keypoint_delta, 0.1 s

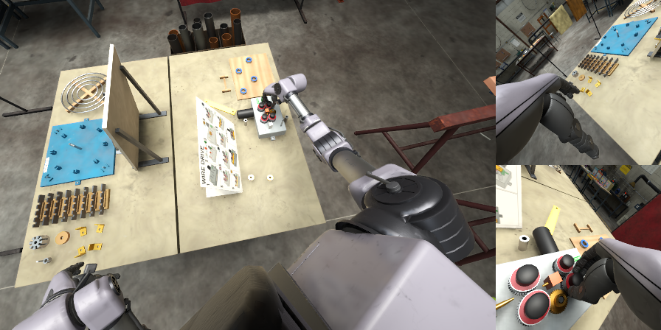R 115 748 603, 0 100 0, -72 0 69, 26, tips 14 25 125, 22 65 126, 5 67 126, -12 43 56, -28 40 51. L -441 554 -147, 0 100 0, 99 0 -17, 96, tips 15 12 123, 26 -105 124, 5 -106 125, -16 -106 122, -40 -102 103. Base. Camera 842, 0 95 32, 100 0 0

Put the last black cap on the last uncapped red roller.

R500500500505500495495500505t500497500i500505500m500504500r500499505l500499504 L500500500500500500500501500 B500500500
